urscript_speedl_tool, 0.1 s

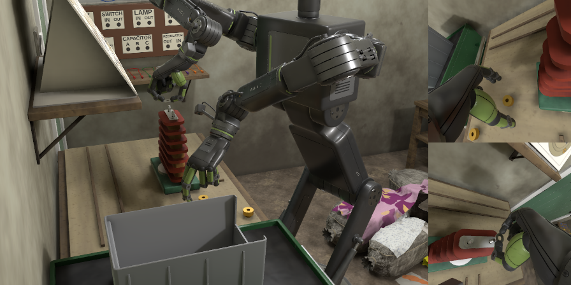R -129 409 1223, -1 100 1, -98 -1 20, 6, tips 17 32 106, 18 63 107, 6 44 65, -10 42 57, -22 41 52. L -36 575 1041, 1 100 1, 68 -1 73, 87, tips 15 3 125, 23 -97 126, 6 -100 125, -10 -40 66, -21 -39 59. Base. Camera 630, 0 40 92, 100 1 0

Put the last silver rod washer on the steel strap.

speedl(in_tool([0.015, -0.019, 0.026, 0.00, -0.01, 0.09]), a=5) # right
rq_move(255) # right
set_thumb([0.000, 0.000, 0.000]) # right
set_index([0.000, 0.000, 0.000]) # right
set_middle([0.000, 0.000, 0.000]) # right
set_ring([0.000, 0.000, 0.000]) # right
set_little([0.000, 0.000, 0.000]) # right
speedl(in_tool([0.000, 0.000, 0.000, 0.00, 0.00, 0.00]), a=5) # left
rq_move(73) # left
set_thumb([0.001, -0.027, 0.007]) # left
set_index([-0.001, 0.024, 0.007]) # left
set_middle([0.000, 0.048, -0.002]) # left
set_ring([0.000, 0.000, 0.000]) # left
set_little([0.000, 0.000, 0.000]) # left
set_base([0.000, 0.000, 0.00])
